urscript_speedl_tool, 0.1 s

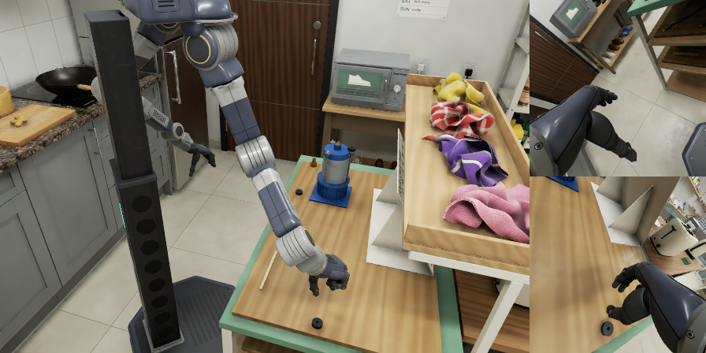R 164 762 688, 0 100 1, 85 0 53, 33, tips 15 23 125, 24 71 125, 7 70 125, -10 40 66, -21 39 60. L -251 857 1421, 0 100 0, -72 0 -70, 96, tips 15 12 123, 21 -106 124, 4 -106 125, -13 -107 122, -28 -104 102. Base. Camera 1655, 1 53 85, 100 -2 0

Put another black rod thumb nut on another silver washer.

speedl(in_tool([-0.099, -0.115, 0.081, -0.06, -0.05, -0.52]), a=5) # right
rq_move(167) # right
set_thumb([0.000, 0.000, 0.000]) # right
set_index([0.000, 0.000, 0.000]) # right
set_middle([0.000, 0.000, 0.000]) # right
set_ring([0.000, 0.000, 0.000]) # right
set_little([0.000, 0.000, 0.000]) # right
speedl(in_tool([0.004, 0.004, -0.002, 0.00, 0.00, 0.00]), a=5) # left
rq_move(0) # left
set_thumb([0.000, 0.000, 0.000]) # left
set_index([0.000, 0.000, 0.000]) # left
set_middle([0.000, 0.000, 0.000]) # left
set_ring([0.000, 0.000, 0.000]) # left
set_little([0.000, 0.000, 0.000]) # left
set_base([0.000, 0.000, 0.00])
